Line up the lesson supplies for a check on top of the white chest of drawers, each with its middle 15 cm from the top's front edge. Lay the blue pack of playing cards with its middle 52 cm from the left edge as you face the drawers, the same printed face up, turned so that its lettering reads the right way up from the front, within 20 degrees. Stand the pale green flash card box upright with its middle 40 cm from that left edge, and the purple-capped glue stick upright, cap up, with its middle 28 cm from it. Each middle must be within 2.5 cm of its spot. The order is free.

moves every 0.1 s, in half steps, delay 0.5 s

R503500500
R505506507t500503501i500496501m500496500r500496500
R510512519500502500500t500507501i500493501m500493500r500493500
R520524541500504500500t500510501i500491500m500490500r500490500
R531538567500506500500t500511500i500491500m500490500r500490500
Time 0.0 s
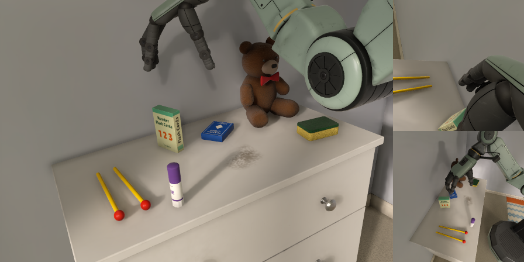C525 R486543423500600500404500528115t519487648i527625649m505626650r484626645e550534355

R538548584502508501500t500501500i500501500m500499500r500495500
R540552591502508501500t500510501i500495501m500497500r500495500
R540552591502508501500t500502500i500498500r500499500
R538550587502508501500t500503499m500495500r500498500
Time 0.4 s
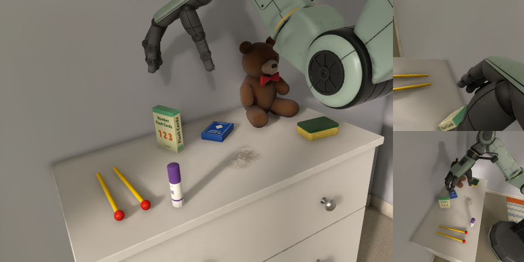C525 R487545426500600500404500529108t520493649i527619650m505620650r484620645e551533356

R536546580503508500500t500499499i500498499
R533540572503508500500t500509500i500496500m500497500
R528534562503506500500t499500500i500501500m500499500r500499500
R520524544504504501500t500502500i500498500m500499500
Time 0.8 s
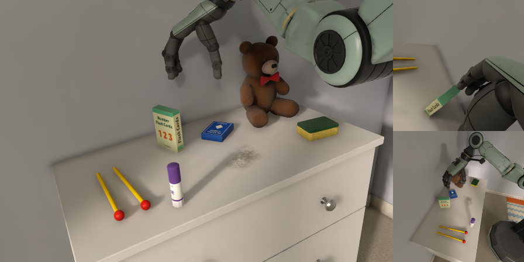C525 R494556445500600499406501534092t520502650i527612651m505614650r484612645e555529363

R514514526t500495500i500500499
R508508509502502501500t500497500
Ri500501500
hold
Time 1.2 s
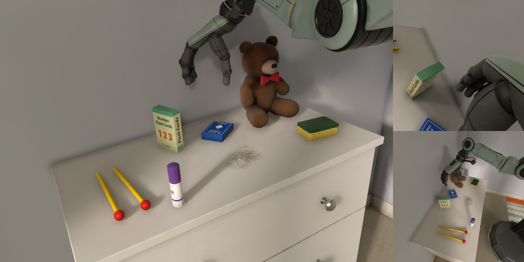C525 R501565462500600499408501540084t520507649i527609650m505610650r484611645e558519372

Rm500501500
hold
hold
R503500497
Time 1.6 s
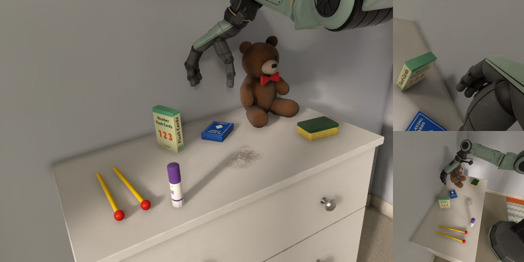C525 R503568468500600499409500541087t519503649i527609649m505609650r484610645e559512377

R504500495
hold
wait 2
R501504498
R501516498e490504505
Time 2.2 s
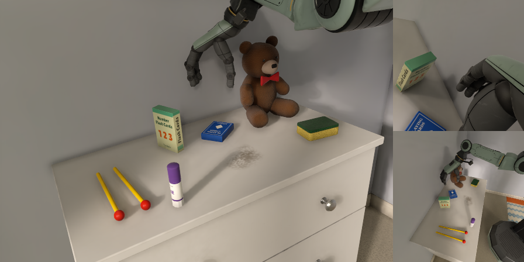C525 R503568468500600500409500541088t519503649i527609650m505610650r484610645e559513376

R503532497e490524505
R504546498e492532503
R503552500e490530505
R503550497e490532505
R503544497e492532503
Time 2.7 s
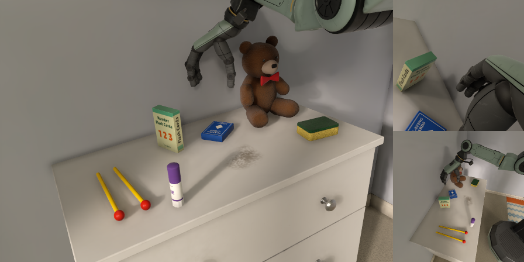C525 R504569467500600500409500541088t519503649i527609650m505610650r484610645e559513376

R503540497e490532505
R503542497e490532505
R503542497e490532505
R501536498e490530505
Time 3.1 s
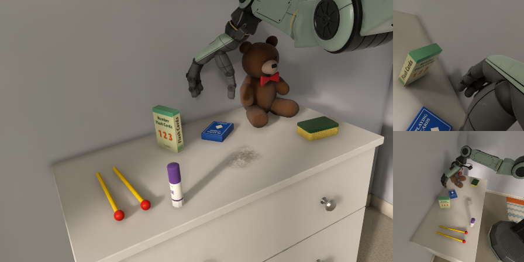C525 R504578468500600500409500541088t519503649i527609650m505610650r484610645e559522376

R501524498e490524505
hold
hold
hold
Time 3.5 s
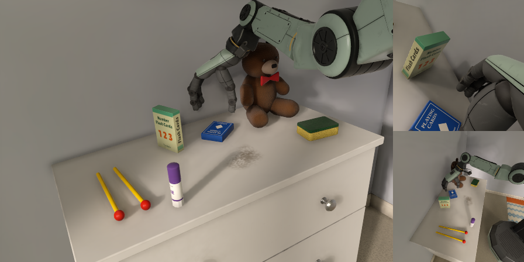C525 R504588467500600500409500541088t519503649i527609650m505610650r484610645e559531376

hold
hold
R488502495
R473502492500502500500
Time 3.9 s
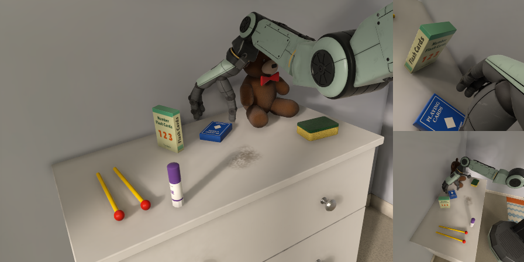C525 R504593468500600500409500541088t519503649i527609650m505610650r484610645e559538376

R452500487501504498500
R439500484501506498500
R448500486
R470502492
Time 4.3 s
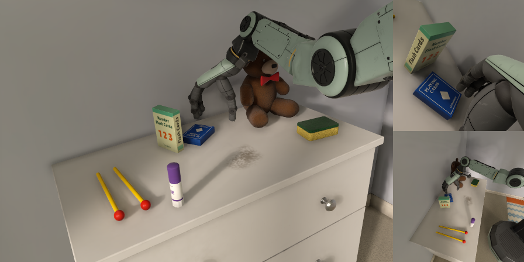C525 R504593468500600500409500541088t519503649i527609650m505610650r484610645e559538376

R491502495
R501500496
hold
R503500497
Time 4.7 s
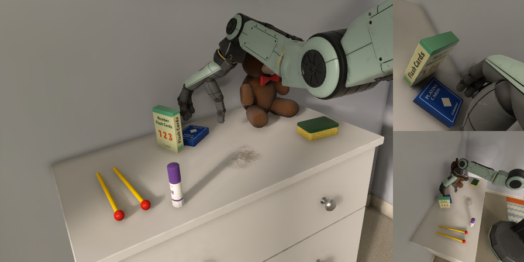C525 R494593465501600500410500544088t519503649i527609650m505610650r484610645e553538375

R500502497500502500500
R493500496
R484500494499502502500
R481498494
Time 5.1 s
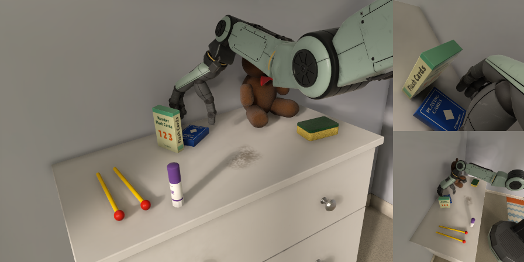C525 R489593465501600500410501544088t519503649i527609650m505610650r484610645e551537374

R483498495
R491500495
R500500497502502501500
hold
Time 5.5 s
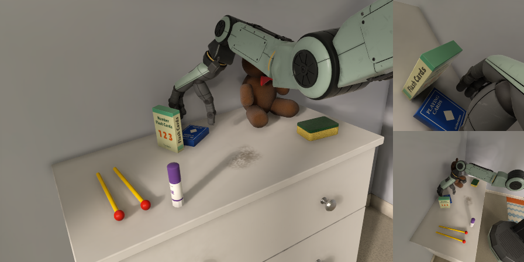C525 R488593464501600500411501545088t519503649i527609650m505610650r484610645e550537374

hold
hold
hold
R504512495t500503500i500496500m500497500r500497500
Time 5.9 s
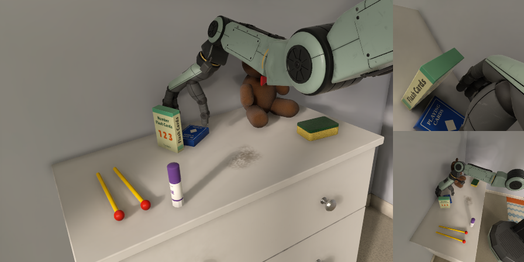C525 R484593464500600500411500545088t519503649i527609650m505610650r484610645e548535375

R504524495500498500500t500504500i500495500m500495500r500495500
R504534495t500504500i500495500m500495500r500495500
R505538497t500504500i500495500m500495500r500495500
R505536497500500500500t500504500i500495500m500495500r500495500
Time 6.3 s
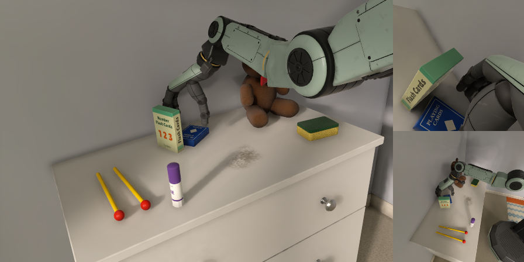C525 R484593464500600500411500546088t519503649i527609650m505610650r484610645e548536374

R504526495t500504500i500495500m500495500r500495500
R504514495t500504500i500495500m500495500r500495500
R502508494t500504500i500495500m500495500r500495500
Rt500504500i500495500m500495500r500495500
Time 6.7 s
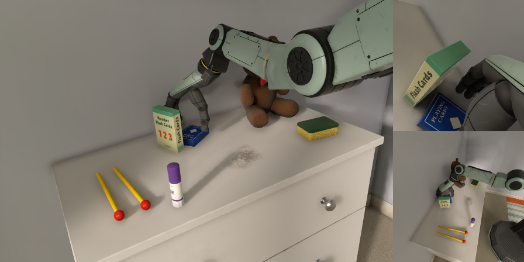C525 R485599464500600500411500545079t519507649i527604650m505605650r484605645e548536374

Rt500499500i500495500m500495500r500495500
Ri501500500m500495500r500495500
Ri500501500m500495500r500495500
Rt500503500i500499500m500500499r500495500
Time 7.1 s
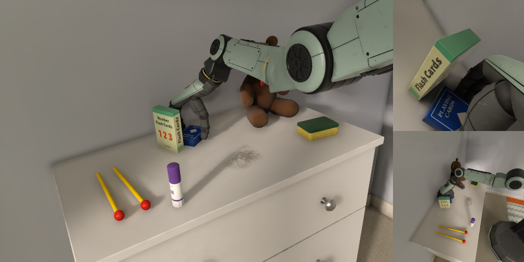C525 R485604464500600500411500545068t519511649i527597650m505599650r484599645e548535375

Rt500509500i500495500m500500499r500497500
Rt500514499i500493499m500499499r500499500
Rt500514499i500493499m500497500r500498499
Rt500514499i500492499m500495500r500497499
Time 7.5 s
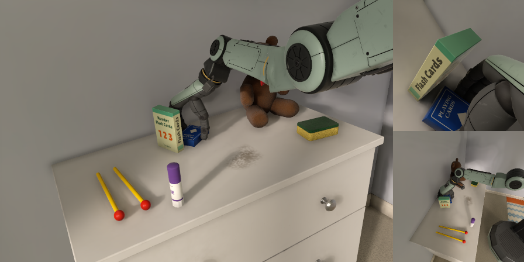C525 R485604464500600500411500545065t519510649i528595650m505593650r484593645e548535375

hold
R504498495r500498500
R504490495t500514499
R503482497
R503470497
R503462497
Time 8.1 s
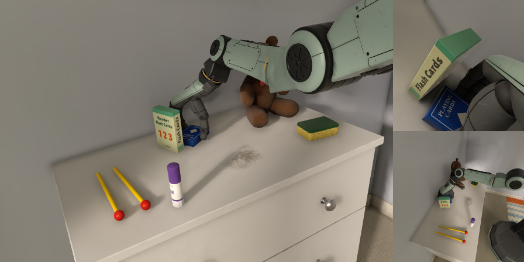C525 R485604464500600500411500545062t520512649i527593650m505592650r484591645e548535375

R503468497
R503478497
R503488497
hold
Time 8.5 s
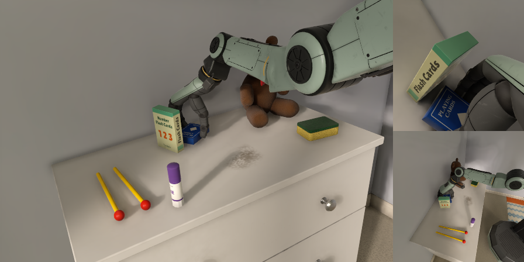C525 R485602464500600500411500545061t520512649i527593650m505592650r484591646e548535375

hold
R511498494500508500500
R519498493500518500500
R528502490500528500500
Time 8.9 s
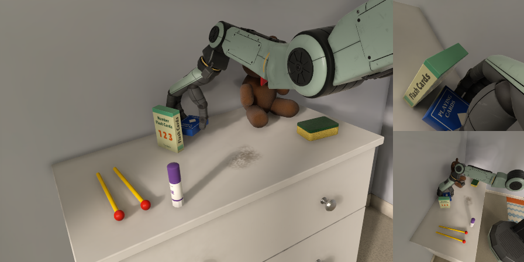C525 R485596464500600500411500545061t520512649i527593650m505592650r484591646e549536374

R535500488500538500500
R541500483500544500500
R546500482500552500500
R550502483500558500500
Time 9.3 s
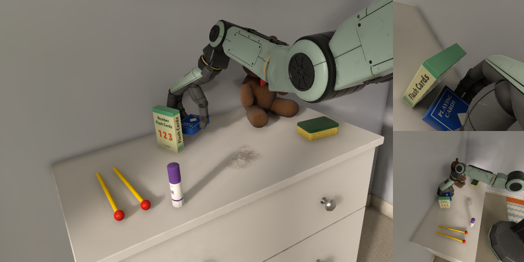C525 R486596463500600500413500549061t520512649i528593650m505592650r484591646e549538373

R553502482498560499500
R553500482498560499500
R554500481498562499500
R554502481500562497500
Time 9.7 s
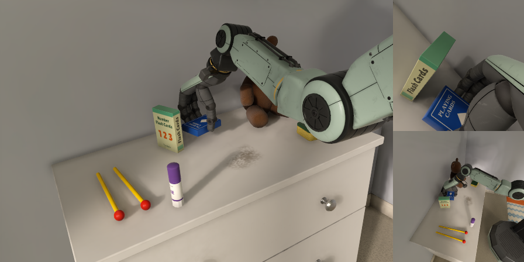C525 R494595461500600500432500573061t520512649i528593650m505592650r484591646e552551364

R554502481500562497500
R554500481498562499500t499514499r501497500
R553500482498562499500
R553502482500562497500
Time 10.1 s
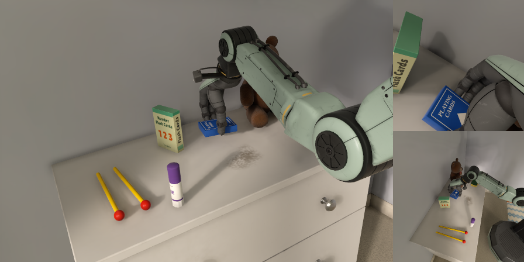C525 R505595457499600500472500596061t520512649i528593650m505592650r484591646e554561354

R554502481500562497500
R554500481498560499500
R553500482498560499500
R550506485497556497500
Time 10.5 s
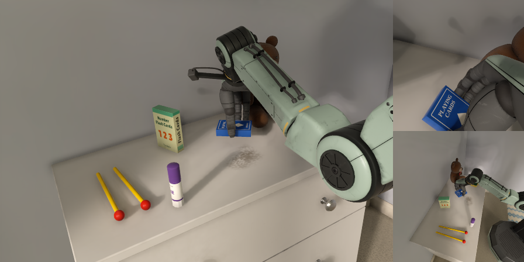C525 R517595453499600500519500598061t520512649i528593650m505592650r484591646e554565349

R542516486497546497500
R531526490498534499500
R518536495498520499500
R510534498498510499500
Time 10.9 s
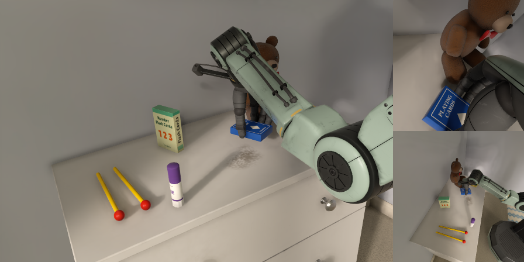C525 R528595449499600501562500579061t520512649i528593650m505592650r484591646e553565348

R504524498
R503514497
hold
hold
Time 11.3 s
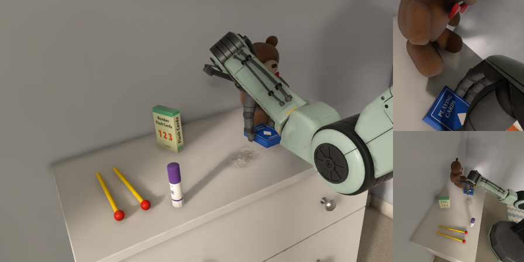C525 R536600446499600500583500555061t520512649i528593650m505592650r484591646e553563351

hold
R502502501t499512500i499493500m500496499r500497499
R500504500t500505500i500497500m500498500r500499500
Rt500500499i500501500m500501500r500501500
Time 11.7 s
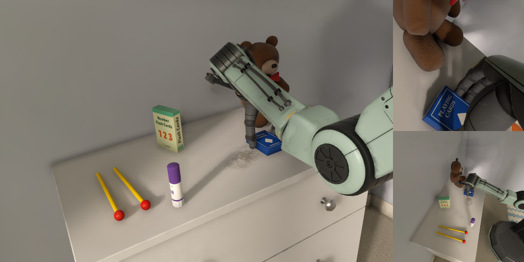C525 R537604446500600500585500553061t520512649i528593650m505592650r484591646e553563350

Rt500500499
R504500498t500499500i500501500m500501500r500501500
R503496500i500501500m500501500r500501500
R503486500t500498501i500503500m500503500r500503500
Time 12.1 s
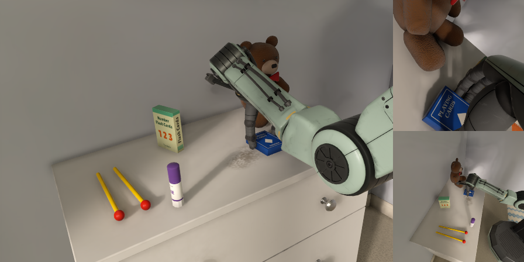C525 R537604446500600500585500553062t519512649i527593650m505592650r484591646e553563350

R501474498t500496500i500507500m500507500r500507500
R496454499t500494500i500510500m500512500r500513500
R484432500502496501500t500493500i500511500m500512500r500514500
R460418503503492503500t500496500
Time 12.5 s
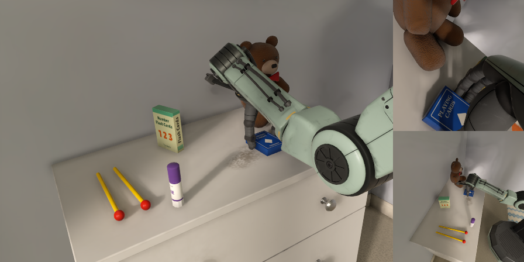C525 R537604446500600500585500553065t520510648i527594650m505594650r484592646e553564350

R438416504505490504500t500499500
R421418505507488504500t500502500
R411424504506486505500
R407440506506484505500t500501500
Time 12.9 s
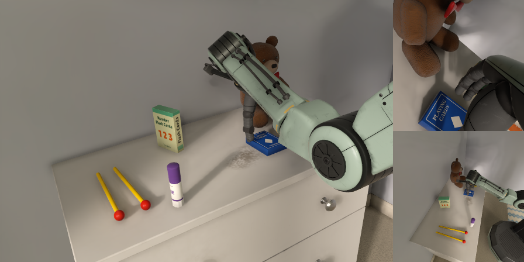C525 R535596446500600500584500553080t519505649i527603650m505604650r484603646e552562351

R408460504508484507500
R408480504509484508500
R410494506506484508500
R408502504506484508500
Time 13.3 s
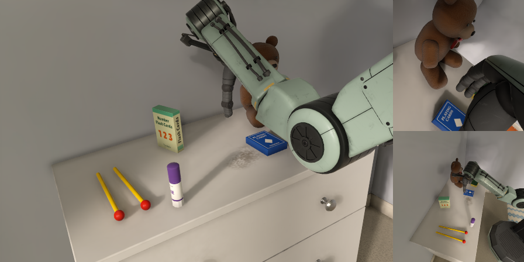C525 R520578447497600504580500561087t519503649i527609650m505609650r484609646e545556355

R410502506508484509500
R421502505506486508500
R436500503505488507500
R459500501503492505500
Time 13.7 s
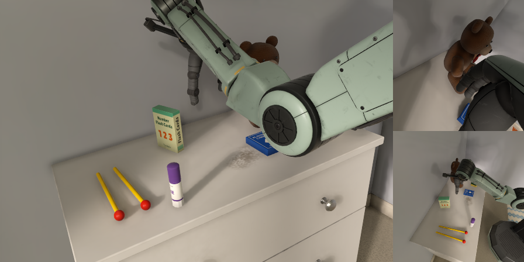C525 R499570449492599509572500570086t519503649i527609650m505609650r484609646e535549356

R477500501505494504500
R492502501
hold
hold
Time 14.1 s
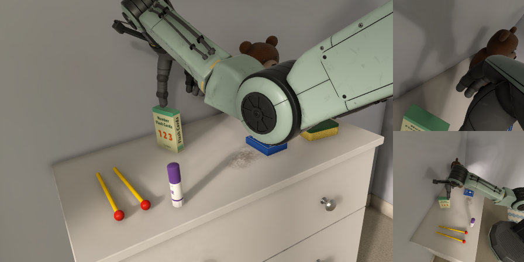C525 R479570450486598511563500577086t519503649i527609650m505609650r484609646e527544356

hold
hold
hold
R506500500
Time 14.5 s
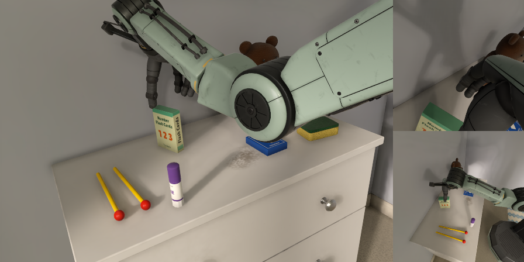C525 R474570451484598513560499580086t519503649i527609650m505609650r484609646e525542355

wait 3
R503516497t500503500i500497500m500497500r500498500
R503530497497500500500t500507500i500494500m500493500r500494500
R503544497t500510500i500491500m500490500r500491500
R501548498t500511500i500490500m500489500r500490500
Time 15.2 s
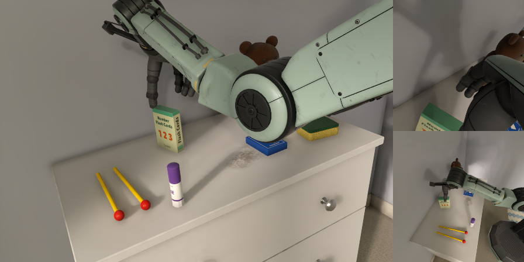C525 R474570451483598513560500580086t519503649i527609650m505609650r484609646e525542355

R503544497t500510500i500489500m500489500r500490500
R501532498t500510500i500489500m500489500r500489500
R504520498t500509500i500489500m500490500r500489500
R504510498t500509500i500489500m500490500r500489500
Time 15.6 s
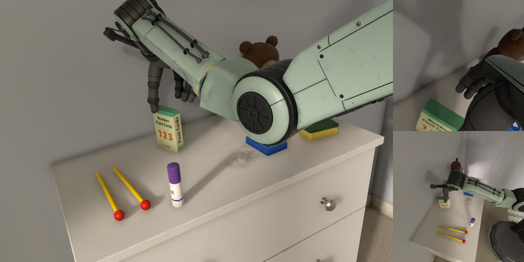C525 R474574451483598512560500580077t519508649i527604650m505604650r484605646e526543355

Rt500509500i500489500m500490500r500489499
Rt500510500i500490500m500489500r500489500
Rt500511500i500493500m500489500r500489500
Rt500511500i500494500m500494500r500495500
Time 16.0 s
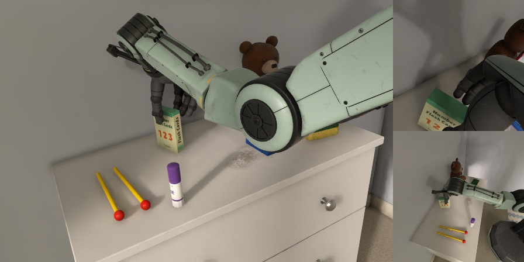C525 R474583450484598512560501580050t520521649i527590650m505589650r484591646e527545354

Rt500501499i500497499m500499499r500495500
R503502500500498500500t500504498i500496498m500499498r500496500
Rt501508497i500494498m500497498
Rm500498499
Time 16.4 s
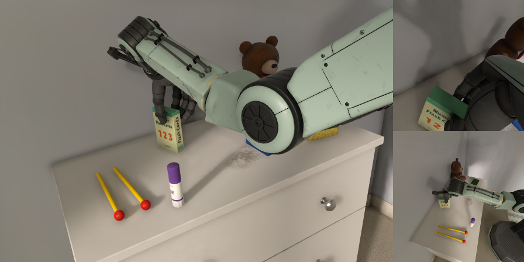C525 R474584450483598512560501580025t520532649i527577650m505576650r484577646e527546353

Rt501510498i499494499m500497499r500498500
R503492497
R504482498r500498499
R503470500
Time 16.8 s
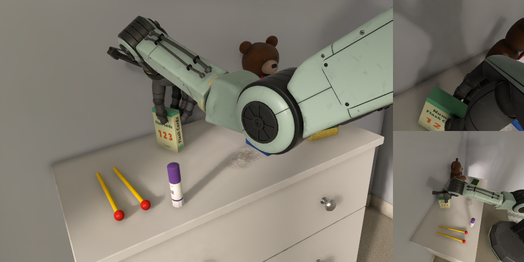C525 R474584450483598512560500580023t520533649i528575650m505574650r484570646e527546353

R503464500
R504468498
R504476498
R503486500
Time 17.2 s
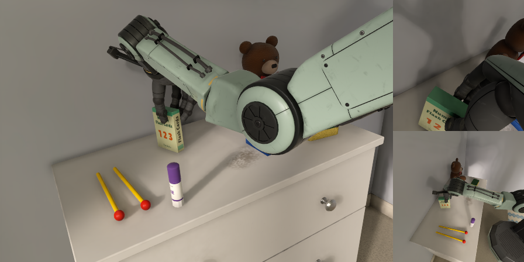C525 R474583450483598512560500580022t520534649i527575650m505574650r484569646e527546353

hold
hold
R512500492502492501500
R525500487502482501500
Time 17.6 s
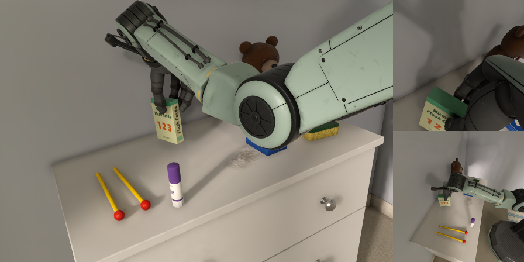C525 R474576450483598512560500580022t520534649i527575650m505574650r484569645e526544354

R539500483500470500500
R550498480500458500500t499509498i500493498
R559500475500450500500
R565502472500442500500
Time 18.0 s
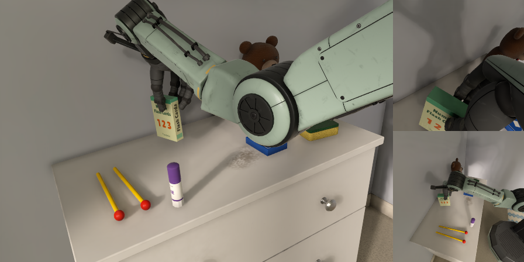C525 R474575450483598512559500581022t520534649i527575650m505574650r484569645e526544355

R570502469499438502500
R573500468499436502500
R572500470499436502500
R569502470499436502500
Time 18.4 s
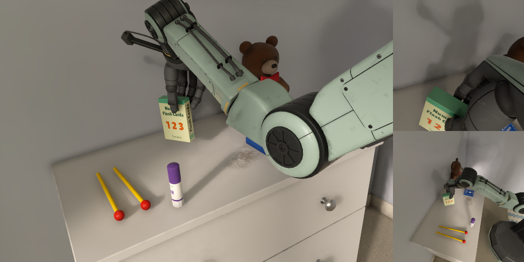C525 R483575446481598508536500593022t520534649i527575650m505574650r484569645e535554351

R563508473499442502500
R554516478499452502500
R539528483497466500500
R522538490497480500500
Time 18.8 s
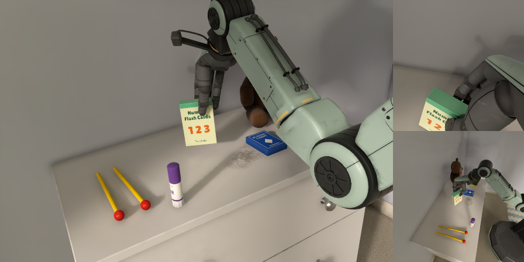C525 R498575439480598498489499599022t519534649i527575650m505574650r484569645e551566347

R510536495498490499500
R504524498
R504514498
hold
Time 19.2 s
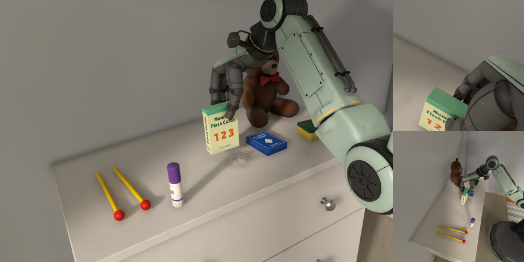C525 R510577433482598491451499587022t519534649i527575650m505574650r484569645e563570346

hold
hold
hold
R502504501t500505499i500497499m500499500r500499500
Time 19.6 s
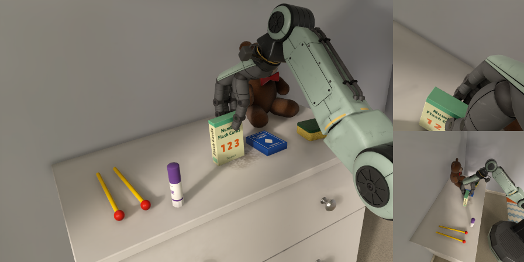C525 R512583432483598489445500583022t519534649i527575650m505574650r484569645e566571345

Rt500499500i500499500m500499500r500499500
Ri500501500m500501500r500501500
hold
R501502498t500499500i500501500m500502500r500502500
R501496498i500501500m500502500r500502500
R501486498t500495500i500506500m500505500r500506500
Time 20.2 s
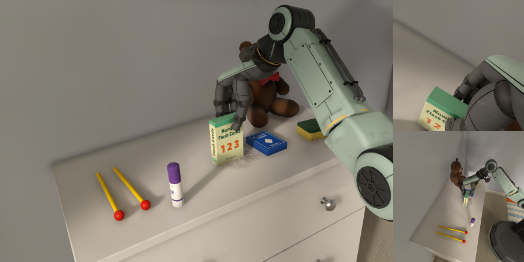C525 R512584432483598489445500584022t519533649i527575650m505574650r484569645e566571344

R503474500t500493500i500509500m500509500r500510500
R501460498t500492500i500511500m500511500r500512500
R497452492t500491500i500510500m500511500r500511500
R483464474501502498500t500490500i500510500m500511500r500512500
